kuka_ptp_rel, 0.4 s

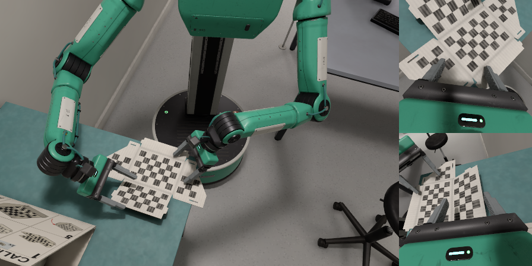R joints 29 41 -19 83 -84 78 -63, 642 -295 58, 19 80 -57, 96 -28 -7, 80. L joints 41 12 -61 98 -135 67 -3, 541 -134 17, 22 -59 -78, -94 -35 0, 90. Torso joints 641. Camera 962 -167 879, -53 9 -84, 3 100 9

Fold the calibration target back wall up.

R: PTP_REL {A1 -0.56, A2 -2.57, A3 0.03, A4 -5.32, A5 -1.42, A6 -0.45, A7 -5.09}
R: GRIP(80.0)
L: PTP_REL {A1 0.00, A2 0.04, A3 -0.02, A4 0.33, A5 -0.12, A6 0.18, A7 0.23}
L: GRIP(90.0)
